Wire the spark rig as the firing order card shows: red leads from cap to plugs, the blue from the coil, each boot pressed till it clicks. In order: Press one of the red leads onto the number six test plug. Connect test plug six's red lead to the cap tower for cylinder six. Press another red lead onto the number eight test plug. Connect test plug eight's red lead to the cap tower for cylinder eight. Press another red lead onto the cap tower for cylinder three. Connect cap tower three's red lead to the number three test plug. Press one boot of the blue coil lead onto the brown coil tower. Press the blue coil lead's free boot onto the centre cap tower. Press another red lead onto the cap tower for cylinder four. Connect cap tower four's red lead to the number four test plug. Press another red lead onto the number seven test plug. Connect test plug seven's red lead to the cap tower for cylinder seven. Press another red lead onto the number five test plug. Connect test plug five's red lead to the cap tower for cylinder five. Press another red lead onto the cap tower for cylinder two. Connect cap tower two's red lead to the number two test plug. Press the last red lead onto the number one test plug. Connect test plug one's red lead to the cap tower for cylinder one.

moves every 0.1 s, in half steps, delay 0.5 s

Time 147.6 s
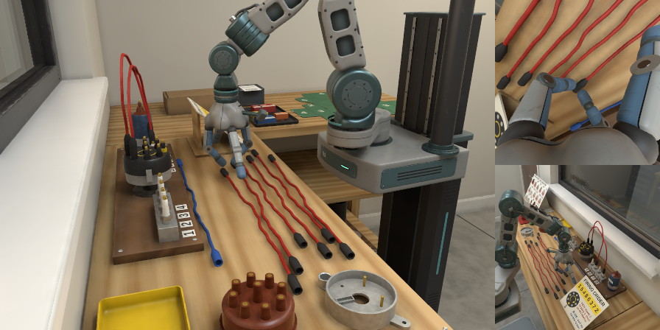C521 R484595506498600504405500469011t500483656i623500639m500513655r377500639e543486500

hold
R500504500t500505500m500496500
hold
R500504500t500505500m500495500
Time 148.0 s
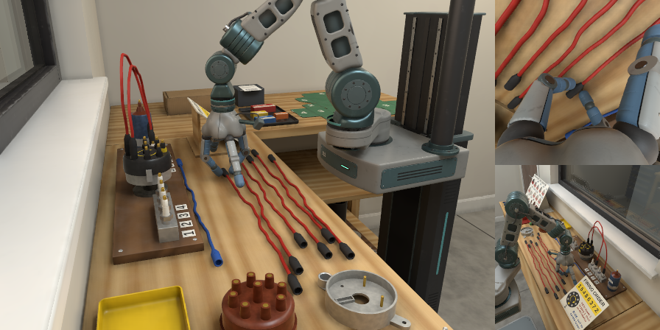C521 R483600505499600503405500468016t500482658i624500638m500517657r377500638e537487501

Rt500503498m500496498
Rt500508495i497500503m500488493r504500504
Rt500512492i494500506m500481488r507500506
Rt500513493i493500506m500480488
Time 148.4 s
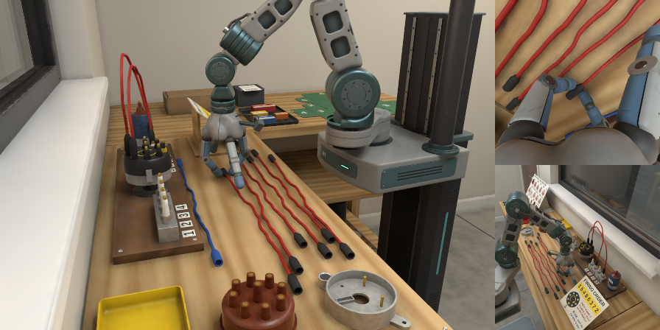C521 R483601505499600503405500468013t500484658i624500638m500516657r376500638e536487501

Ri492500506r507500505
Rt500512494i493500505r507500505
Ri493500505r507500505
Ri493500505r507500505
